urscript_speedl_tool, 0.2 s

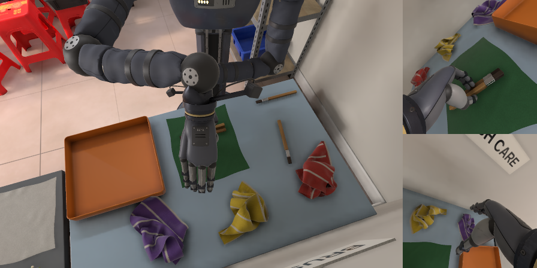R -2 524 187, 0 100 0, -3 0 -100, 96, tips 15 -12 123, 21 106 124, 4 106 125, -13 107 122, -28 104 102. L -21 820 433, 0 100 0, -26 0 97, 20, tips 15 -28 125, 24 -64 125, 7 -63 126, -10 -43 57, -22 -41 52. Base. Camera 847, -3 89 45, 100 3 0

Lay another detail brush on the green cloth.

speedl(in_tool([0.000, 0.000, 0.000, 0.00, 0.00, 0.00]), a=5) # right
rq_move(0) # right
set_thumb([0.000, 0.000, 0.000]) # right
set_index([0.000, 0.000, 0.000]) # right
set_middle([0.000, 0.000, 0.000]) # right
set_ring([0.000, 0.000, 0.000]) # right
set_little([0.000, 0.000, 0.000]) # right
speedl(in_tool([0.000, 0.000, 0.000, 0.00, 0.00, 0.00]), a=5) # left
rq_move(173) # left
set_thumb([0.000, 0.000, 0.000]) # left
set_index([0.000, 0.000, 0.000]) # left
set_middle([0.000, 0.000, 0.000]) # left
set_ring([0.000, 0.001, 0.012]) # left
set_little([0.000, 0.005, 0.015]) # left
set_base([0.000, 0.000, 0.00])
